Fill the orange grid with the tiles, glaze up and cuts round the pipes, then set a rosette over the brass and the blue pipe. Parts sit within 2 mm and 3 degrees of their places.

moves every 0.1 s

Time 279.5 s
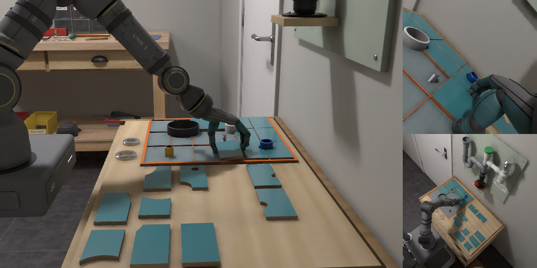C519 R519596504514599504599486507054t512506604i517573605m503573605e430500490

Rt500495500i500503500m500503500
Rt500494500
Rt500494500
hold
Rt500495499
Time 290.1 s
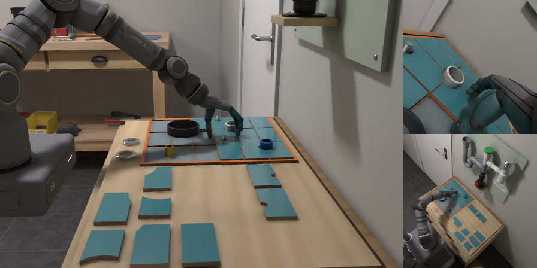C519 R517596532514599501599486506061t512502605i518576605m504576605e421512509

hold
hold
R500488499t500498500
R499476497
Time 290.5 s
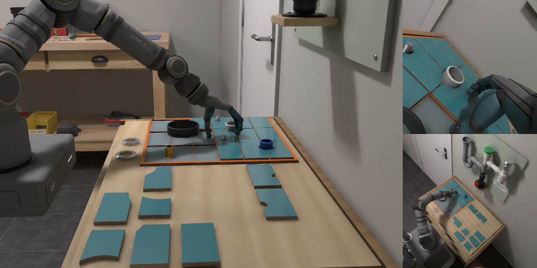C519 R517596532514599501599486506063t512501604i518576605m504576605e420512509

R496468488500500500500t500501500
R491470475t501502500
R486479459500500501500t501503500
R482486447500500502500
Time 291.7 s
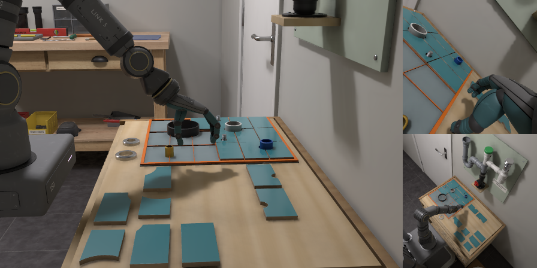C519 R499585482510600500599490505060t513503604i518576605m504576605e413487476

R477500441500500502500
R479500445500500502500
R480499448
R481499449500500502500
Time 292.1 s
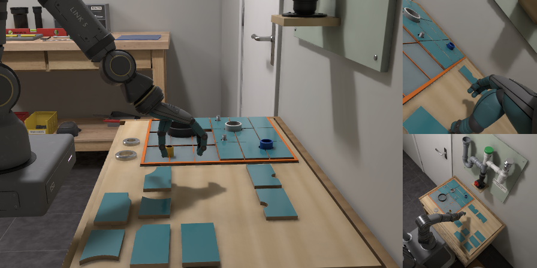C519 R492585464509600500599491505060t513503604i518576605m504576605e408484462

R480500450500500502500
R478501446500500503500
R476501442500500503500
R474500438
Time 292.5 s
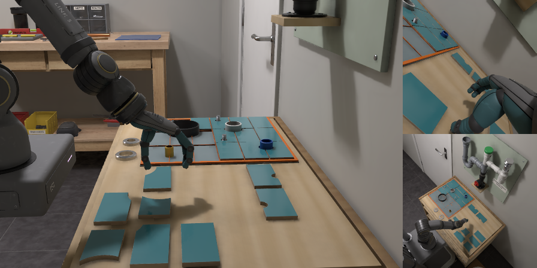C519 R485584446507600501600493505060t513503604i518576605m504576605e403483455

R472501437499500503500
R472501437499500503500
R472501437
R473503436500500503500e526503503
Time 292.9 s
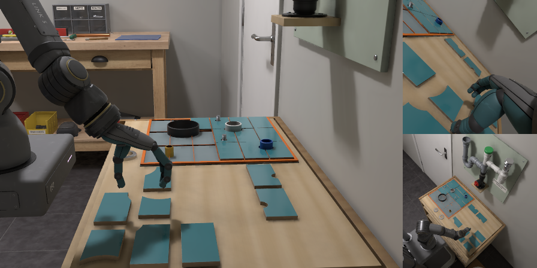C519 R476585425504600501600496505060t513503604i518576605m504576605e403483454

R473506437e540507502
R475513442500501502500
R478519449499501502500
R483520460
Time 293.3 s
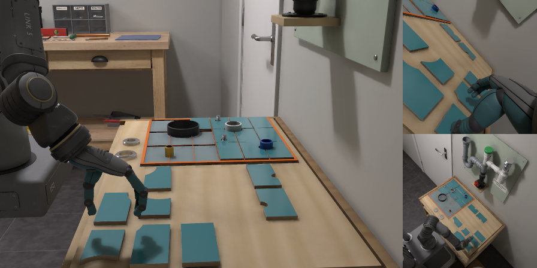C519 R467589406502600500600498504060t513503604i518576605m504576605e418487454

R488518470
R493511482500500501500
hold
hold
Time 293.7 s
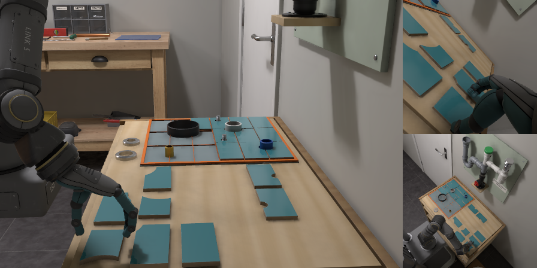C519 R465592400501600500600499504060t513503604i518576605m504576605e427491450

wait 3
R501500500
hold
hold
R500507500
R500514501
R500517501
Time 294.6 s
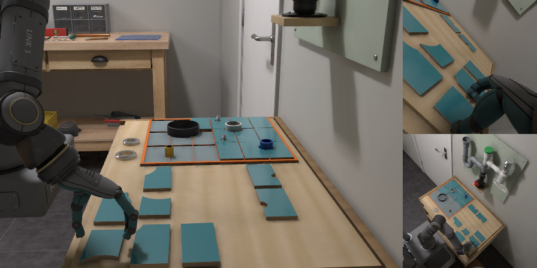C519 R465594400501600500600499504060t513503604i518576605m504576605e429492450

R500515501t500504500i500497500m500497500
R500510500t500507500i500495500m500495500
Ri500495500m500495500
Rt500501500i500495500m500495500
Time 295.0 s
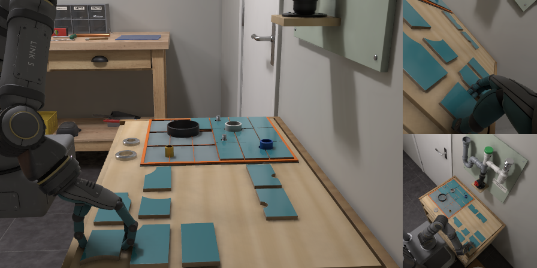C519 R465598400501600500600499504054t513506604i518573605m504573605e432494448

Rt500505500i500497500m500499500
Rt501512500i500494500m500497500
Rt501519499i500491500m500496500
Rt501519498i500490499m500495499
Ri499489499m500494499
R501498500m500493499
R501490500
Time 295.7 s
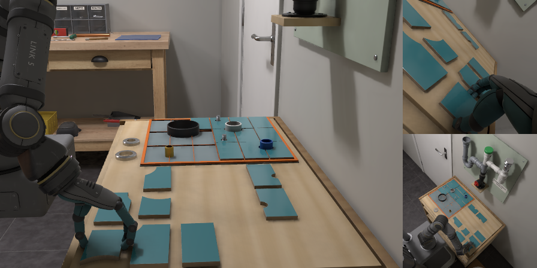C519 R465598400501600500600499504051t513508604i517571605m504572605e432494448

R506478506m500494499
R514465518499500499500
R524463533
R533471549499500498500
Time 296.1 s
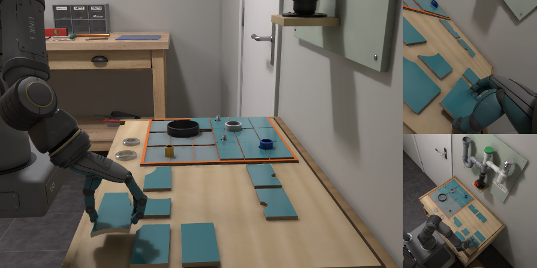C519 R470588407502600499600498504051t513508604i517571605m504572605e422488453

R538482558
R540491564500500498500
R539496565500500498500
R537499566
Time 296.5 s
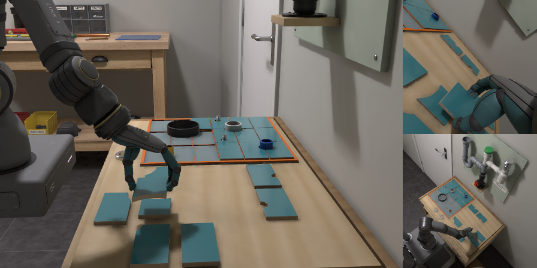C519 R482585427504600499600496504051t513508604i517571605m504572605e409484456

R535500565500499498500
R534500565500499498500
R532500565500499498500
R530499565500499498500
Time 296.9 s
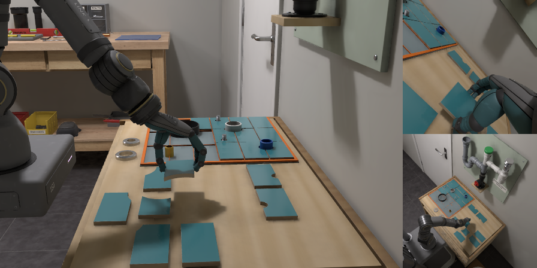C519 R493585449505600498600495505051t513508604i517571605m504572605e411484460

R526499565500500498500
R523499564500500498500
R520499564500500498500
R518499564500499497500
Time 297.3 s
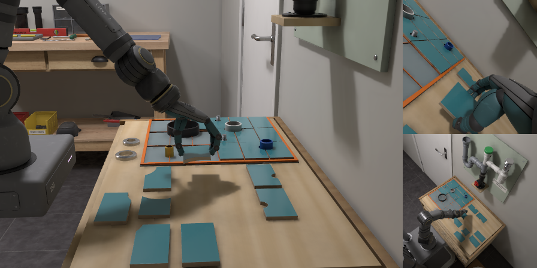C519 R501585471507600498600493505051t513508604i517571605m504572605e414486467

R515499564
R512499564500499497500
R509498563
R505499563500500498500
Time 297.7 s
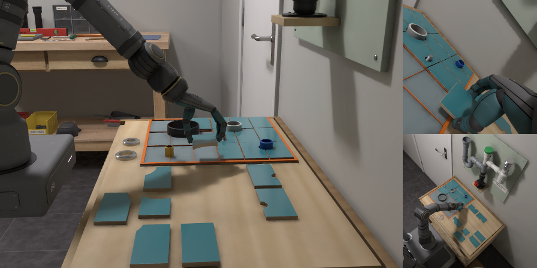C519 R504585492510600498599490506051t513508604i517571605m504572605e415489480

R502499563500500498500
R499500563500499497500
R496499563e491513532
R493499563500499498500e490514530
